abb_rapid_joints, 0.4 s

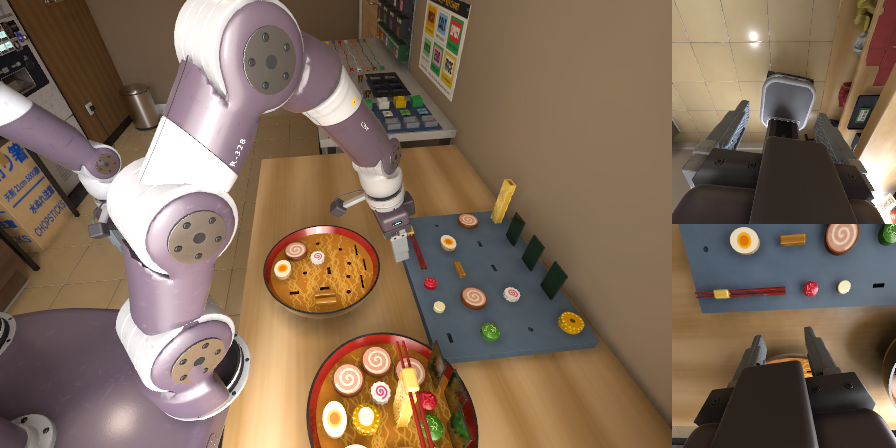R joints 40 19 10 112 -14 28 43, 355 -471 111, 9 -22 -97, -95 -32 -1, 56. L joints -21 6 27 116 0 31 21, 341 78 78, 0 0 -100, 0 -100 0, 94. Torso joints 621. Base. Camera -128 -409 594, 74 9 -67, 9 -100 -3
T_ROB_R: MoveAbsJ [40.1,19.3,9.6,111.6,-14.2,27.7,43.4], vmax, fine, tool0;
T_ROB_R: g_MoveTo 56.2;
T_ROB_L: MoveAbsJ [-21.4,5.8,27.4,115.8,0.2,31.0,21.2], vmax, fine, tool0;
T_ROB_L: g_MoveTo 94.0;
Set_torso [620.5];
Set_base [0.0,0.0,0.0];

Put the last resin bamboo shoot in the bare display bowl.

T_ROB_R: MoveAbsJ [49.3,36.2,5.1,91.1,-6.9,38.2,32.4], vmax, fine, tool0;
T_ROB_L: MoveAbsJ [-21.4,5.8,27.4,115.7,0.1,31.1,21.3], vmax, fine, tool0;
